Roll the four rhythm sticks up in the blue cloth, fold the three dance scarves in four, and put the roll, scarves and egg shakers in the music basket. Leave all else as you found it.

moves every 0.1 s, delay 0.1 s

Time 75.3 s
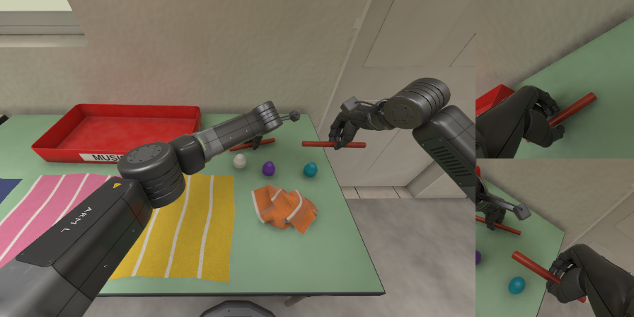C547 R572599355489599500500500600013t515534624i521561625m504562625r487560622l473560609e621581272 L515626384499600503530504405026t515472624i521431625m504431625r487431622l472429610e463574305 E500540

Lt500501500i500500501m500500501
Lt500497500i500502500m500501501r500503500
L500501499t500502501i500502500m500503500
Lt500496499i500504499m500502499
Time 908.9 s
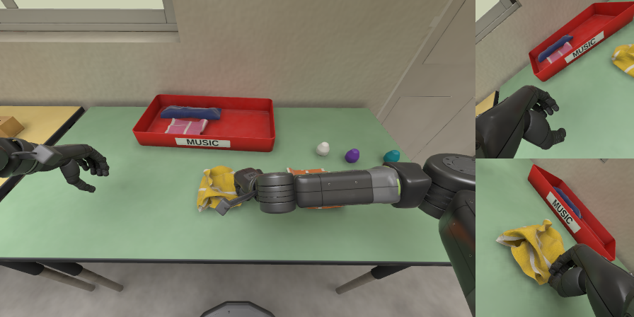C547 R505628328497600507463493593000t515544623i521556626m504551624r487549622l473551609e595573299 L413601324509600496491497400034t515478624i521429625m504429625r487428622l472426609e364554235 E500540

R501497500
R501496500
R501494500
R500492499
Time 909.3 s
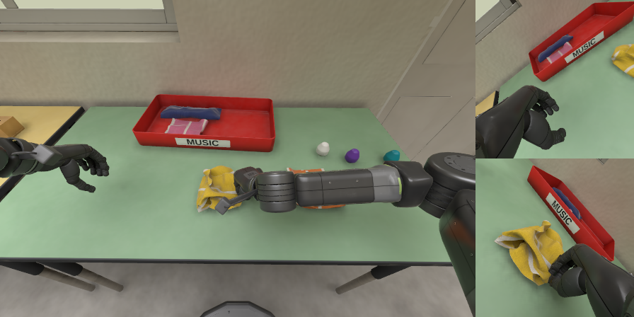C547 R505626328497600507463492593000t515544623i522556626m504551624r487549622l473551609e595572299 L413601324509600496491497400034t515478624i521429625m504429625r487428622l472426609e364554235 E500540

R500489499
R500485500
R501482500
R501480500500502500500
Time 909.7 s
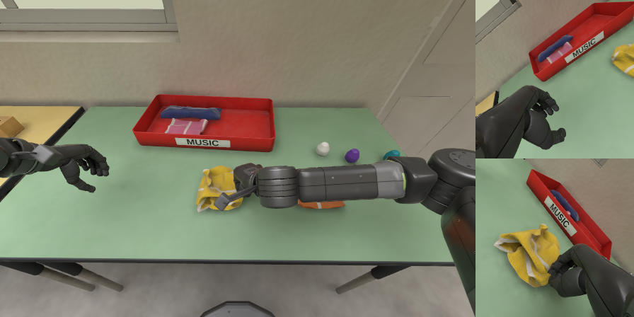C547 R505621328497600507463492593000t515544623i522556626m504551624r487549622l473551609e595569300 L413601324509600496491497400034t515478624i521429625m504429625r487428622l472426609e364554235 E500540

R500480500499504500500e496486504
R498481502498505500500e492485506
R497483503497506499500
R498487503498506499500
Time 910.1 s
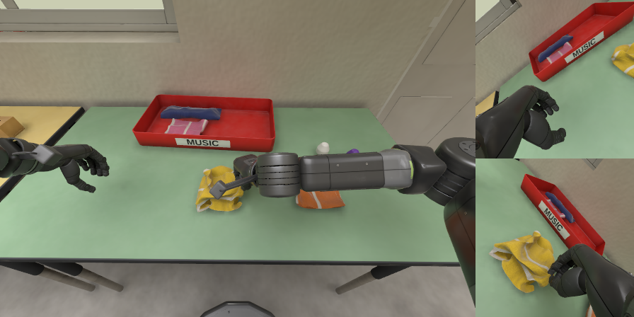C547 R505614328497600506467494594000t514544623i522556626m504551624r487549622l473551609e594565301 L413601324509600496491497400034t515478624i521429625m504429625r487428622l472426609e364554235 E500540

R498489502499505499500
R499494501499503500500
R500498500
hold
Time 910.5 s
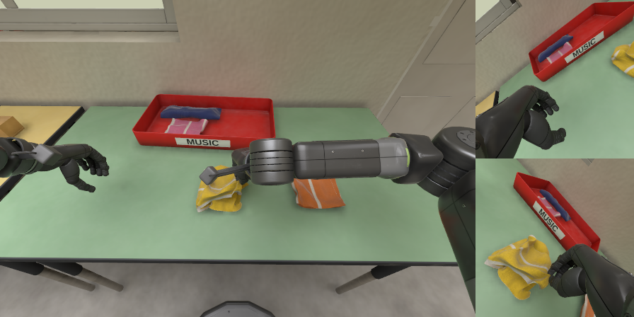C547 R504609329499600504473496596000t514544623i522556626m504551624r487549622l473551609e591562303 L413601324509600496491497400034t515478624i521429625m504429625r487428622l472426609e364554235 E500540

hold
hold
hold
hold
hold
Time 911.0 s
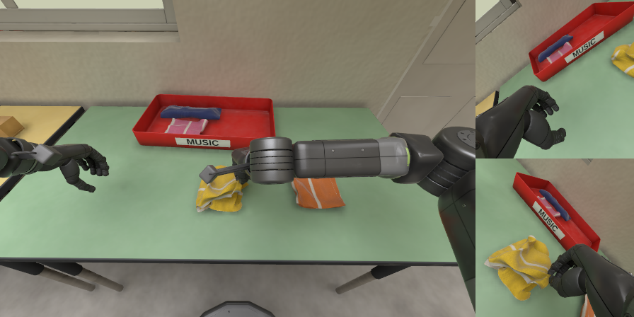C547 R504609329499600503474496596000t514545622i522556626m504552624r487549622l473551609e591562303 L413601324509600496491497400034t515478624i521429625m504429625r487428622l472426609e364554235 E500540

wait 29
R500500500
R498495500500501500500
R495489501499502501500
R492484501499502502500
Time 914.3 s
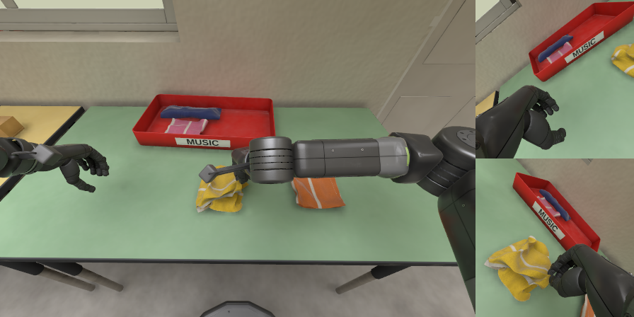C547 R503607329499600503474497597000t514545622i522556626m504552624r487549622l473551609e589561303 L413601324509600496491497400034t515478624i521429625m504429625r487428622l472426609e364554235 E500540

R491480502499502502500
R490477502499503502500
R488474502498503503500
R488473502498503503500e488484504
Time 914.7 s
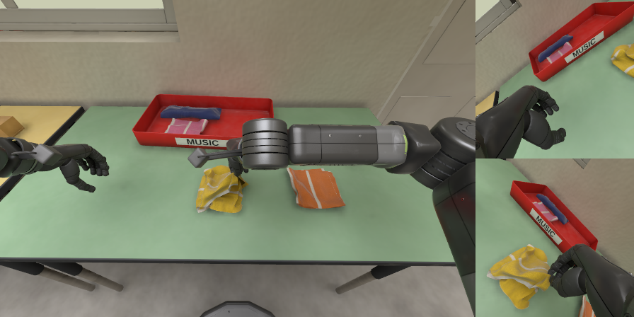C547 R499600330496600502477497597000t514545622i522556626m504552624r487549622l473551609e587558305 L413601324509600496491497400034t515478624i521429625m504429625r487428622l472426609e364554235 E500540

R488472503498503503500e487482504
R488471503498503502500
R488471503497502502500
R488469503497502502500
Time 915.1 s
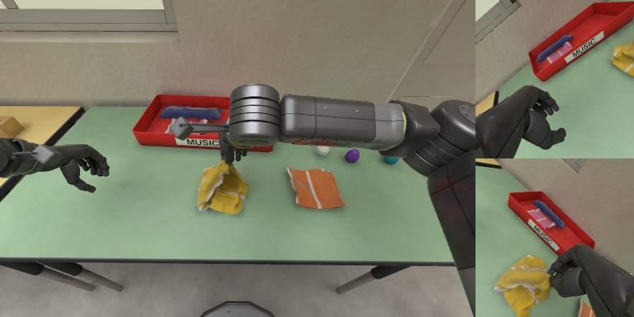C547 R493587331492600498482500598000t514545622i522556626m504552624r487549622l473551609e580550307 L413601324509600496491497400034t515478624i521429625m504429625r487428622l472426609e364554235 E500540

R487468503497502503500
R487468503497501503500
R487467504497501502500
R487465505497501502500
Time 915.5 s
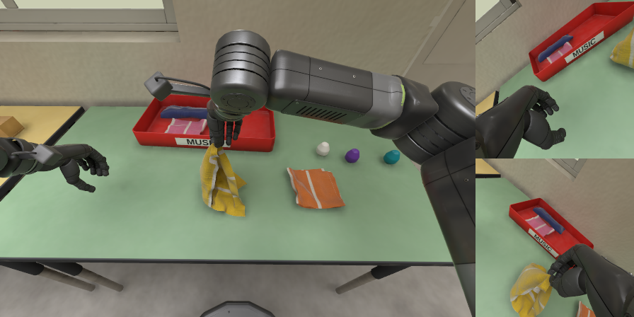C547 R488576332489599495484503599000t514545622i522556626m504552625r487549622l473551609e575546307 L413601324509600496491497400034t515478624i521429625m504429625r487428622l472426609e364554235 E500540

R487465505497501502500
R488466504497501503500e484478498
R489466504496501503500e484477497
R492466504496502502500e483480497
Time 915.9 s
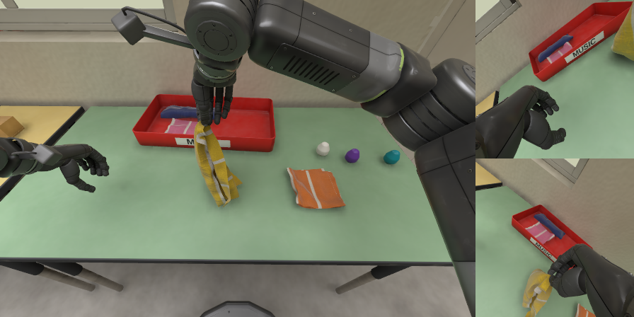C547 R482560335486598490485508599000t514545622i522556626m504552624r487549622l473551609e567536307 L413601324509600496491497400034t515478624i521429625m504429625r487428622l472426609e364554235 E500540

R493467503497502502500e483483497
R493467503497502502500e486479495 Le500499500
R494467503496502503500e488471491
R495468503496502503500e488474491
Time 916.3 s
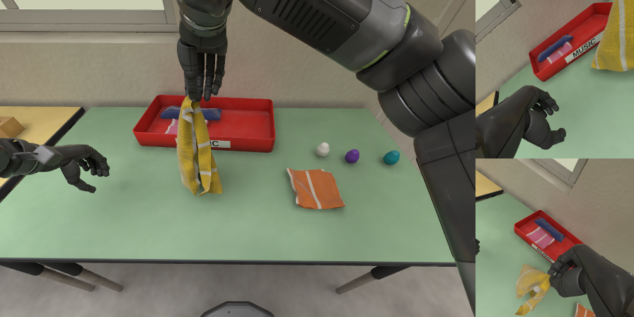C547 R479548336483597485487513598000t514545622i522556626m504552625r487549622l473551609e562530306 L413601324509600496491497400034t515478624i521429625m504429625r487428622l472426609e364554235 E500540

R495467503497503503500
R496469502497502502500
R497473502497502502500
R498479502497502501500
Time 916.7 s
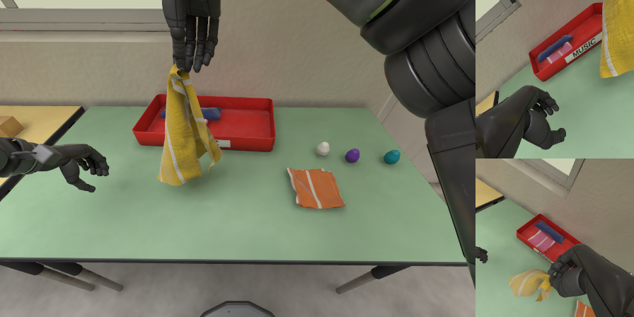C547 R476534337479596481490518598000t514545622i522556626m504552625r487549622l473551609e556521302 L413601324509600496491497400034t515478624i521429625m504429625r487428622l472426609e364554235 E500540

R500484501498501501500
R501491500
R501497500
hold
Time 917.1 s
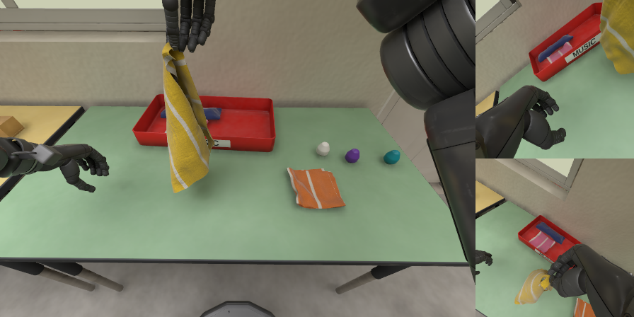C547 R476527338478595478491521597000t514545622i522556626m504552625r487549622l473551609e552517300 L413601324509600496491497400034t515478624i521429625m504429625r487428622l472426609e364554235 E500540

hold
hold
hold
hold
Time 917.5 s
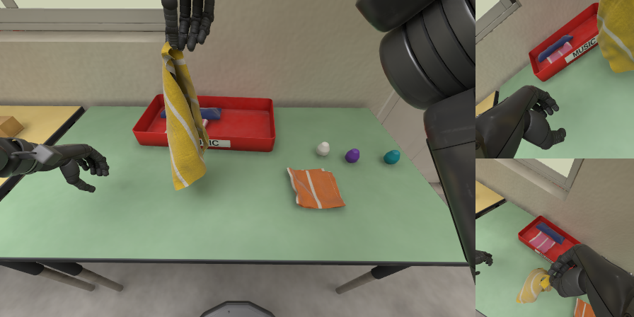C547 R475527338478595478491521597000t514545622i522556626m504552625r487549622l473551609e552517300 L413601324509600496491497400034t515478624i521429625m504429625r487428622l472426609e364554235 E500540

hold
hold
hold
hold
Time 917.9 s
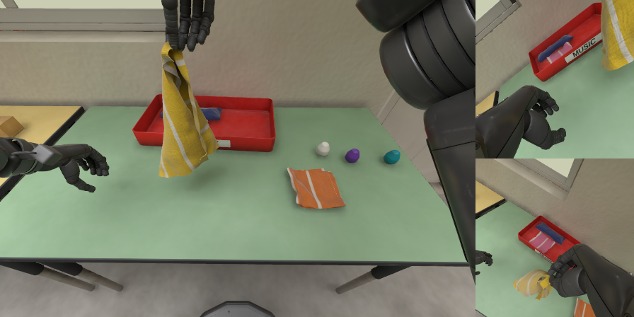C547 R475527338478595478491521597000t514545622i522556626m504552625r487549622l473551609e552517300 L413601324509600496491497400034t515478624i521429625m504429625r487428622l472426609e364554235 E500540

hold
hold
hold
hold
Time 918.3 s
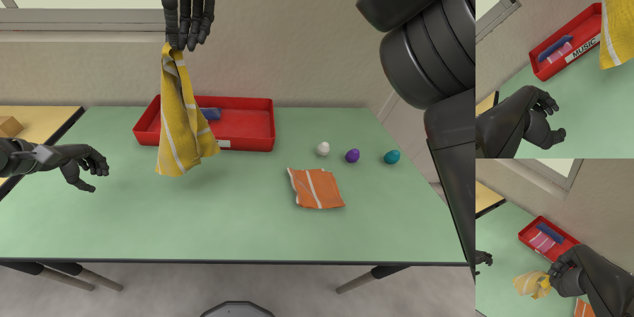C547 R475527338478595478491521597000t514545622i522556626m504552625r487549622l473551609e552517300 L413601324509600496491497400034t515478624i521429625m504429625r487428622l472426609e364554235 E500540

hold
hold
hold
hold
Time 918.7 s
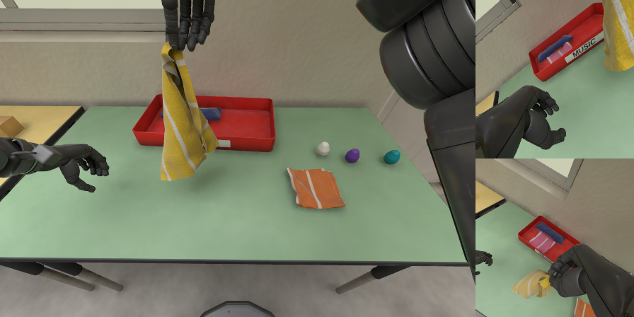C547 R475527338478595478491521597000t514545622i522556626m504552625r487549622l473551609e552517300 L413601324509600496491497400034t515478624i521429625m504429625r487428622l472426609e364554235 E500540

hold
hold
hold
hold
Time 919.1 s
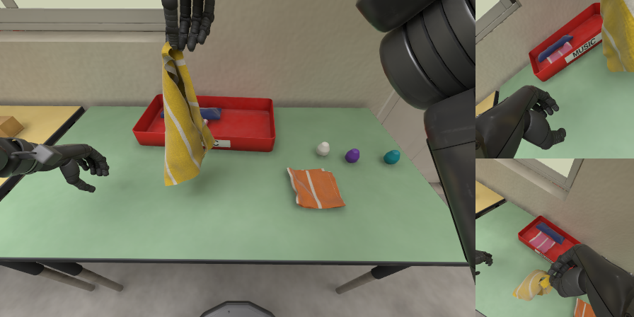C547 R475527338478595478491521597000t514545622i522556626m504552625r487549622l473551609e552517300 L413601324509600496491497400034t515478624i521429625m504429625r487428622l472426609e364554235 E500540

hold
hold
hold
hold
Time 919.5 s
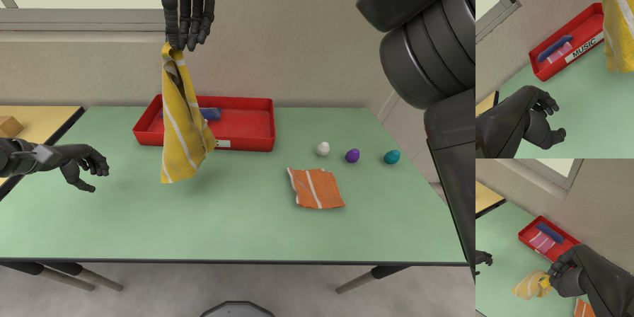C547 R475527338478595478491521597000t514545622i522556626m504552625r487549622l473551609e552517300 L413601324509600496491497400034t515478624i521429625m504429625r487428622l472426609e364554235 E500540

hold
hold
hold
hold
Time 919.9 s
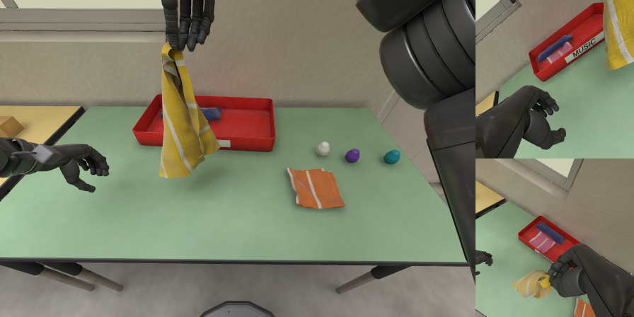C547 R475527338478595478491521597000t514545622i522556626m504552625r487549622l473551609e552517300 L413601324509600496491497400034t515478624i521429625m504429625r487428622l472426609e364554235 E500540

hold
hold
R495501500 L498500501500502500500
R488501501e489492495 L495501502501503500500
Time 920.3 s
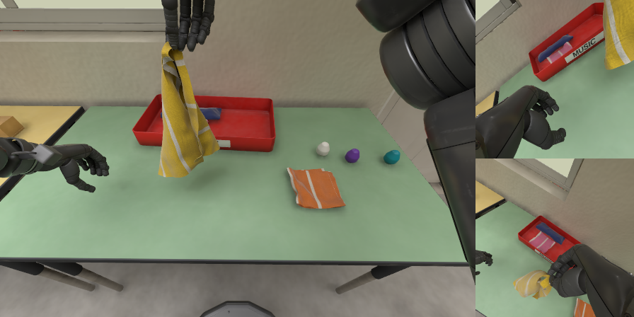C547 R475527338478595478491521597000t514545622i522556626m504552625r487549622l473551609e552517300 L413601324509600496491497400034t515478624i521429625m504429625r487428622l472426609e364554235 E500540

R482502502500500501500e486489493 L493501503501504501500
R479502503500499501500e483490492 L492501503501505501500
R478503503e480491491 L492500504501507500500
R478504503500499501500e479494492 L492501505501507500500
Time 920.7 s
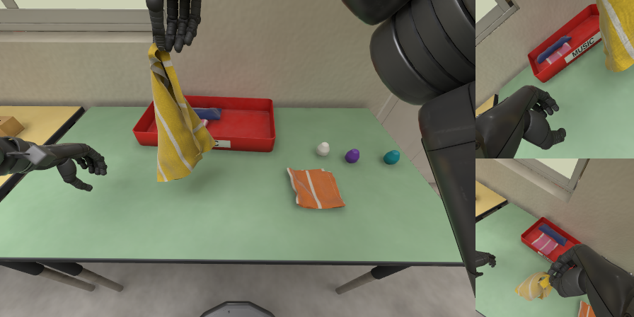C547 R469528339478595478491521597000t514545622i522556626m504552625r487549622l473551609e547514298 L410601325508600496485498401034t515478624i521429625m504429625r487428622l472426609e364555234 E500540

R480505503500499502500e483495493 L493502505501507501500
R483506503500499502500e486497494 L495501506501507501500
R486507502500499502500e488497495 L496501506501507500500
R488508501e491500496 L497502506501507500500
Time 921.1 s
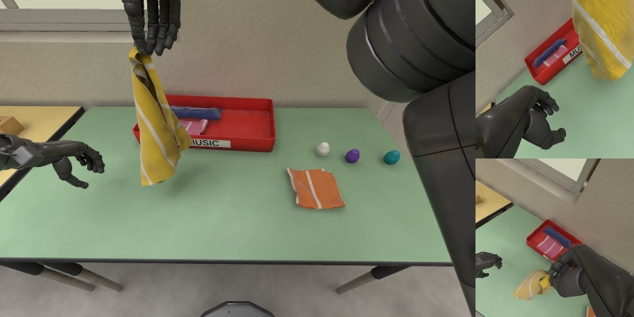C547 R460530340476594477489521597000t514545622i522556626m504552625r487549622l473551609e539512295 L407602328507600497475499403034t515478624i521429625m504429625r487428622l472426609e364555235 E500540

R492508501500499501500e495500498 L498502506501507501500
R496508500501499501500e501500500 L500502507501508501500t500499500
R499511499 L501503507501510501500
R500513499502500501500 L502504508501512501500
